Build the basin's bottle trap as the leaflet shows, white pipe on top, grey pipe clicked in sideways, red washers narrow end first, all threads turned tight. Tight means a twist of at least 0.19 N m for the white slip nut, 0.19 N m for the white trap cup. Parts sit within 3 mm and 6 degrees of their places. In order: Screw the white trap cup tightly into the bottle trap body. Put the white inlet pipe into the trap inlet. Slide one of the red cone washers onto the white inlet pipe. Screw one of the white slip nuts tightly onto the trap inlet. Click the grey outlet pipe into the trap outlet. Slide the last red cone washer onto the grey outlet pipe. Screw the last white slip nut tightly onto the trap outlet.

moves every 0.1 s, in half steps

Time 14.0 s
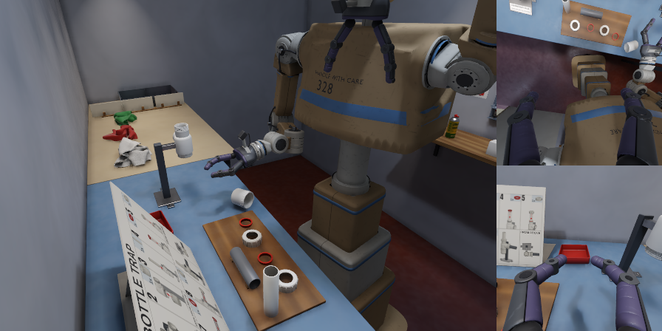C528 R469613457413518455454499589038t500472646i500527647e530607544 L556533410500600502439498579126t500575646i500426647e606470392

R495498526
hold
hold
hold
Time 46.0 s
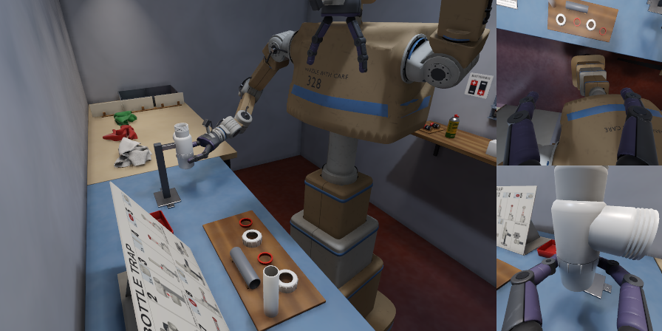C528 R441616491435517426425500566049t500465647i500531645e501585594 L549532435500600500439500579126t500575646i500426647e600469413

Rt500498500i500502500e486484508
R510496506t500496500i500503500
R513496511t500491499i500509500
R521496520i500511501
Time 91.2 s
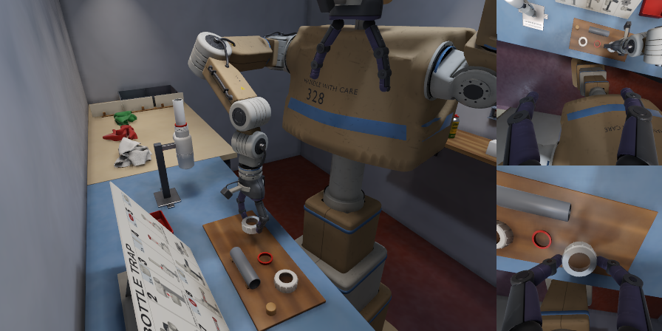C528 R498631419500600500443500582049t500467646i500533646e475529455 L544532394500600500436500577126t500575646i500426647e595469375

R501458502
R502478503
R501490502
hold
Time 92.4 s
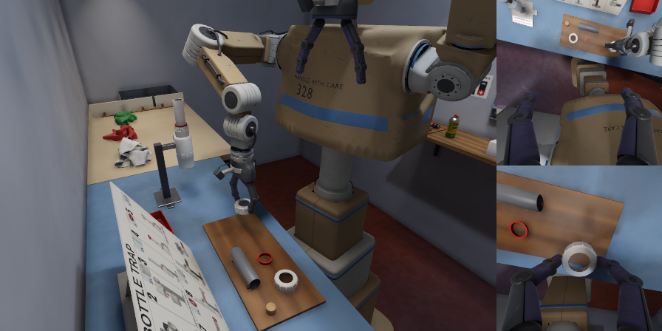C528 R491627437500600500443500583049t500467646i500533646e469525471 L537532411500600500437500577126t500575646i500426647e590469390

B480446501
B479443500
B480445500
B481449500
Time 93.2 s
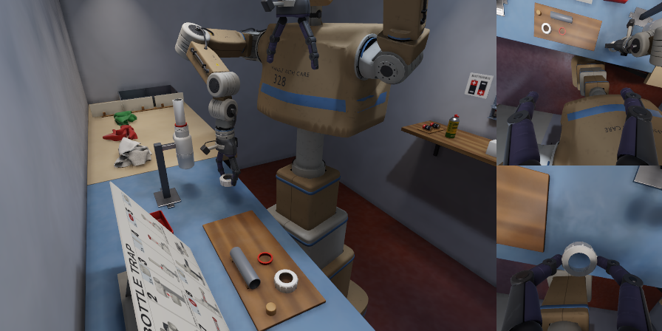C528 R479627473500600500443500582049t500467646i500533646e456525509 L525532447500600500436500577126t500575646i500426647e577469428

hold
hold
hold
hold
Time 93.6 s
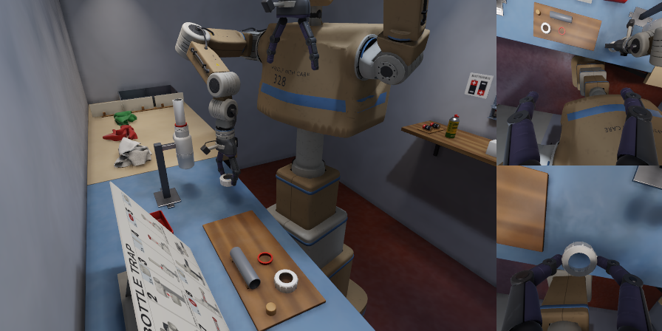C528 R479628473500600500443500582049t500467646i500533646e456525510 L525532447500600500436500577126t500575646i500426647e576469429

hold
R494474510500494500500
R488448512500486500500
R481418516500480500500
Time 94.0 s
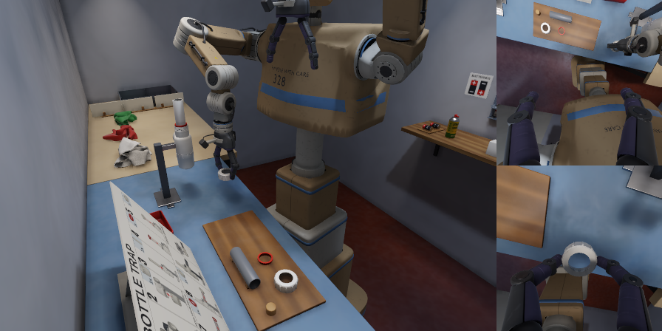C528 R477621475500600500438500579049t500467646i500533646e455521512 L525532448500600500436500577126t500575646i500426647e577469429

R475398521500474500500
R470382527500470500500
R471374529500466500500
R471370529502466499500
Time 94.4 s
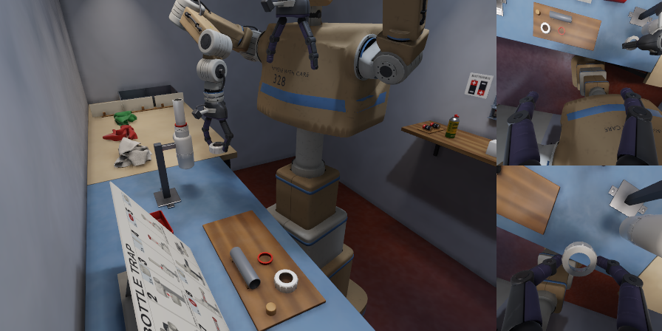C528 R471598480500600499423500564049t500467646i500533646e452505523 L525532448500600500436500577126t500575646i500426647e577469429

R470374527502466499500
R470376527502468499500e519424563
R471380526502468499500
R468388528501472502500 L503498501
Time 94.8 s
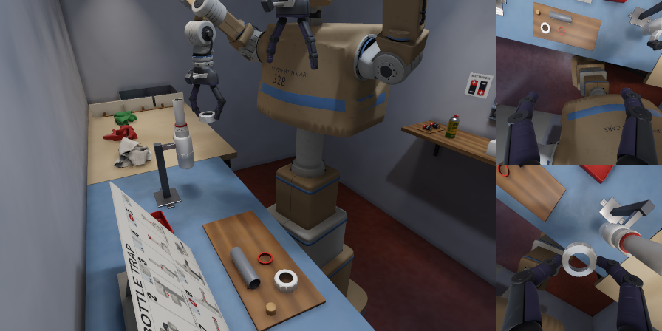C528 R465573485500600499411501545049t500467646i500533646e455489537 L525532448500600500436500577126t500575646i500426647e577469429

R463396531501474502500
R452424540503484501500
R446452546502492499500
R440468549
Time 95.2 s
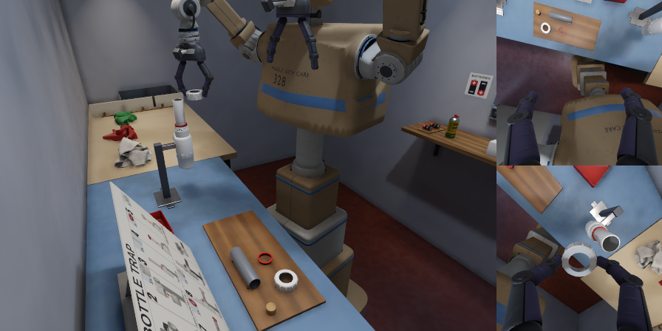C528 R454559493500600499406501535049t500467646i500533646e458482548 L525532448500600500436500577126t500575646i500426647e577469429

R444474547
R455482538
R468486528
R484490516
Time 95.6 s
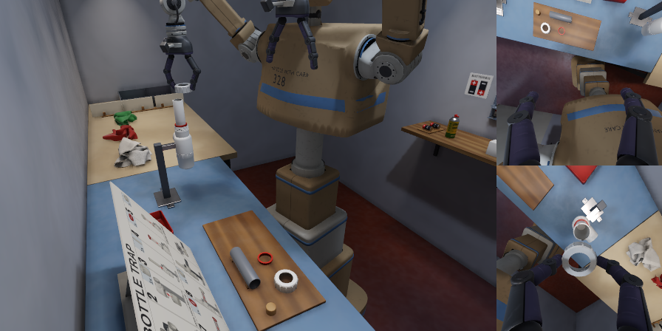C528 R445556500501600499406501535049t500467646i500533646e457481555 L525532448500600500436500577126t500575646i500426647e577469429

hold
R503498501
hold
hold
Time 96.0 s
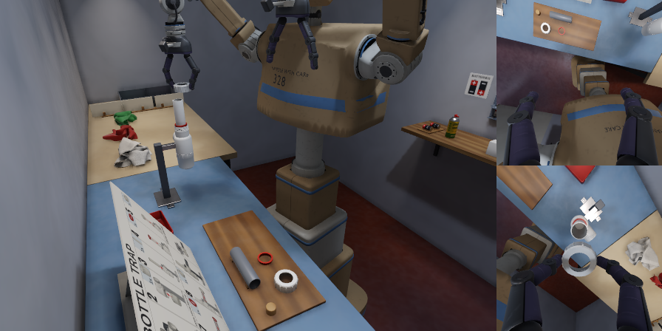C528 R445556500500600500406500535049t500467646i500533646e457481555 L525532448500600500436500577126t500575646i500426647e577469429

hold
hold
hold
R504496500
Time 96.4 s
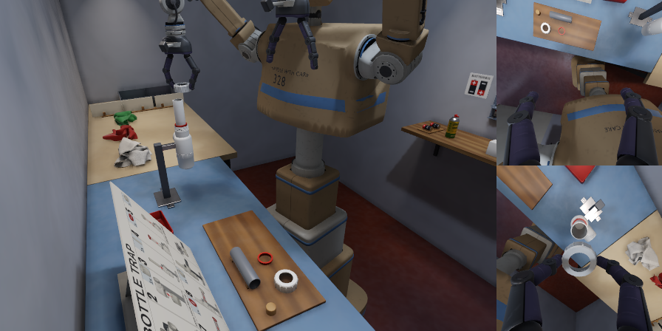C528 R445556500500600500406500535049t500467646i500533646e457481555 L525532448500600500436500577126t500575646i500426647e577469429

hold
hold
hold
hold
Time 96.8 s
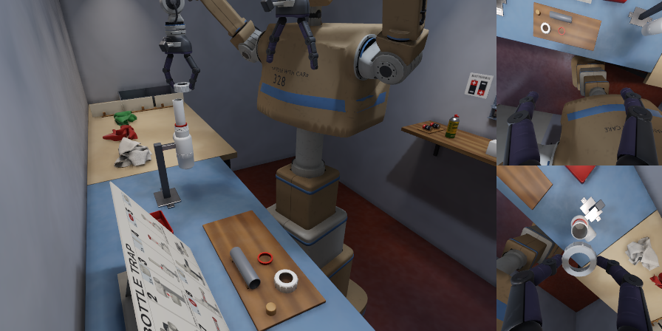C528 R445556500500600500406500535049t500467646i500533646e457481555 L525532448500600500436500577126t500575646i500426647e577469429

hold
hold
R500500493
R496504481
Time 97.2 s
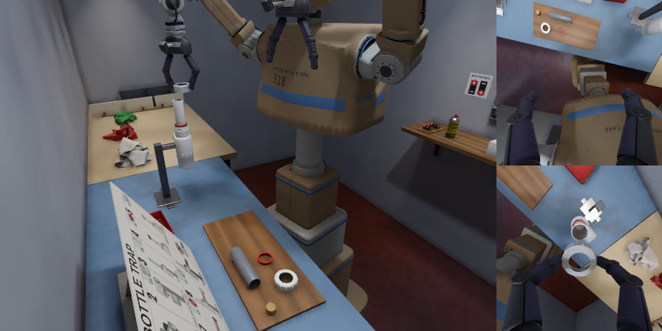C528 R445556499500600500406500535049t500467646i500533646e457481555 L525532448500600500436500577126t500575646i500426647e577469429

R491508466
R486508457501500502500
R490510464
R495512475
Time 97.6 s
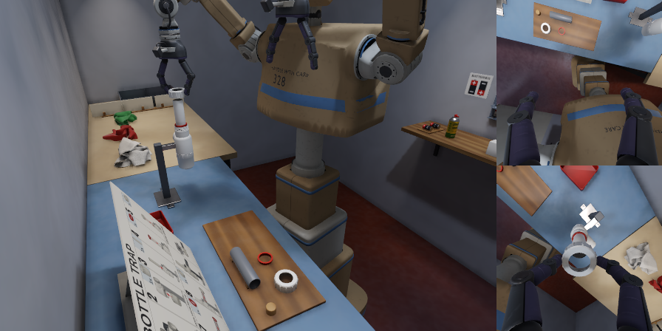C528 R442558492500600501406500535049t500467646i500533646e458482546 L525532448500600500436500577126t500575646i500426647e576469429

R498512489
R502514499
R504516502
R504518502
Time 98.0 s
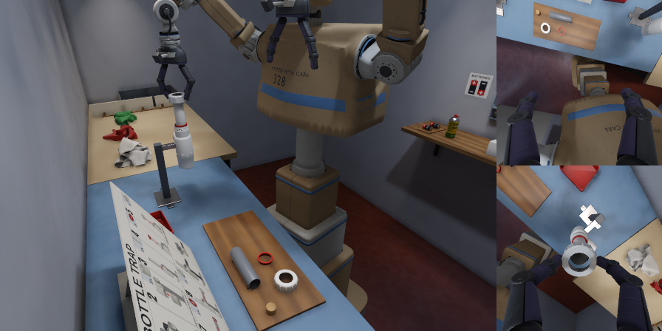C528 R442562491500600500406500535049t500467646i500533646e456484544 L525532448500600500436500577126t500575646i500426647e577469429

R501520502
R503526501500496500500
R503538501500482500500
R504550502500466500500
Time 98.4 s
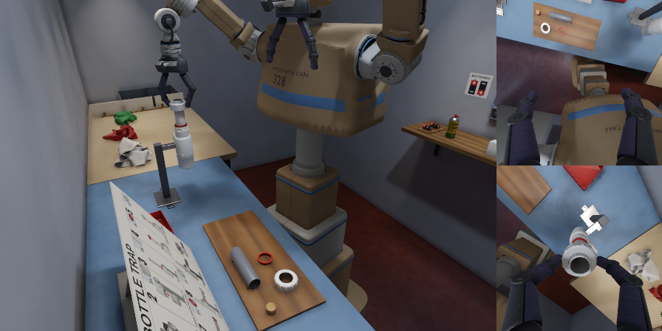C528 R442569491500600500404500527049t500467646i500533646e454487544 L525532448500600500436500577126t500575646i500426647e577469429

R502562503500452500500
R502564503498446501500
R504554502500456500500
R504538502500472500500
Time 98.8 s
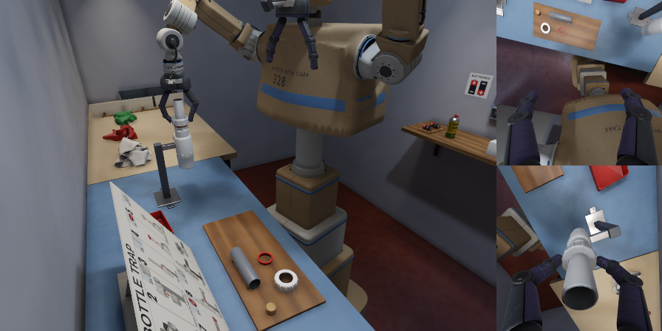C528 R442581491500600501400500495049t500467646i500533646e450492543 L525532448500600500436500577126t500575646i500426647e577469429

R503520501
R503510501
hold
hold
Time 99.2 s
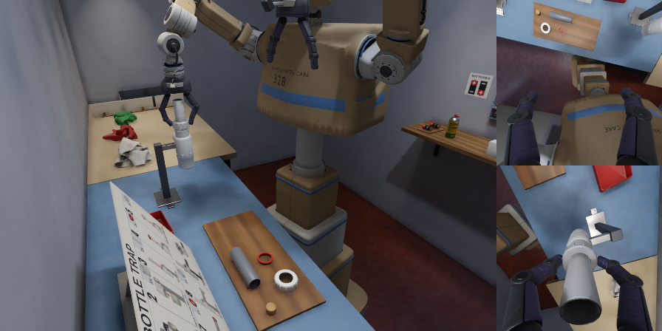C528 R442583491499600500400499493049t500468645i500533646e449493543 L525532448500600500436500577126t500575646i500426647e577469429

hold
R503502501500536500500e498504497
R503502501500572500500
R503502501500602500500
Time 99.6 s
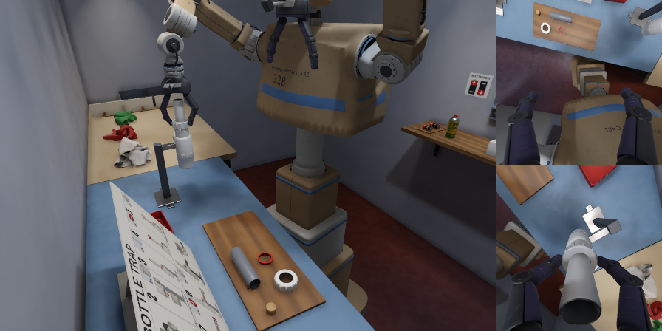C528 R442583491500600500401500515049t500468645i500533646e449493543 L525532448500600500436500577126t500575646i500426647e576469429

R501502502500616500500
R501502502500622500500
R501502502498624501500
R502502503498626501500e488518500
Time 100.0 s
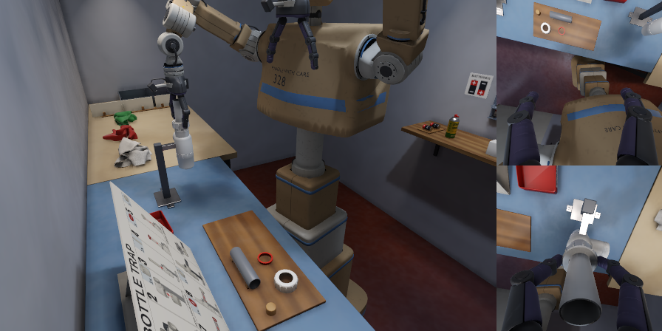C528 R442583491500600500443500582049t500468645i500533646e446497543 L525532448500600500436500577126t500575646i500426647e576469429

R502502503500626500500
R502502503500626500500e498504497
R502502503500624500500
R502502503500624500500e501500497
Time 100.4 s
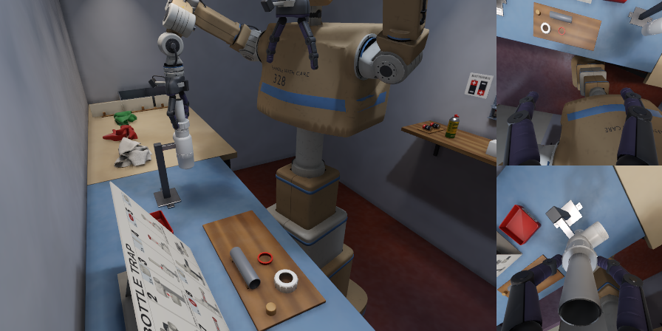C528 R442584491499600500536500593049t500468645i500533646e445498543 L525532448500600500436500577126t500575646i500426647e576469429

R502502503500626500500
R502500503500622500500e501500497
R502500503500624500500e502500499
R503500505500624500500
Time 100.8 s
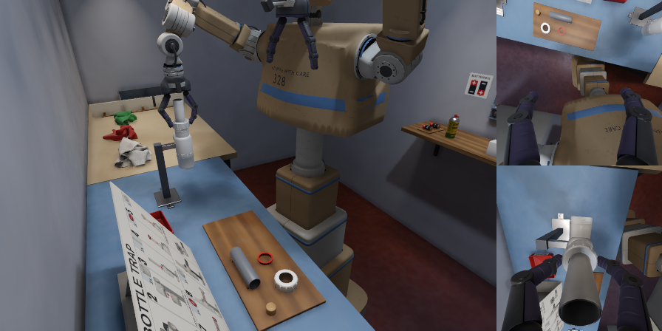C528 R441584491500600500594500534049t500468645i500533646e445498543 L525532448500600500436500577126t500575646i500426647e577469429

R503500505500624500500e500500500
R503500505500626500500
R505500504500624500500e501500497
R505500504500624500500e501502497
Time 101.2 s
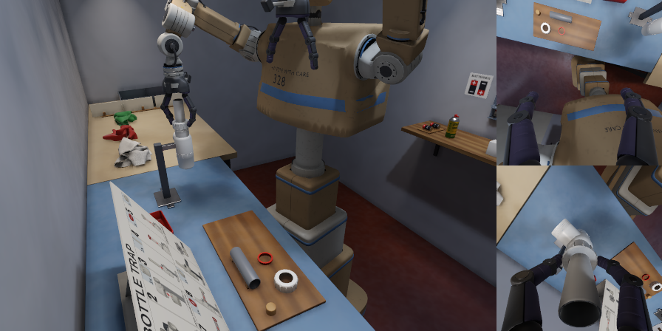C528 R441584491500600500587500452049t500468645i500533646e445499544 L525532448500600500436500577126t500575646i500426647e577469429

R505500504500626500500e501500497
R505500504500626500500e501500495
R504500502500626500500
R504500502500622500500e501502495
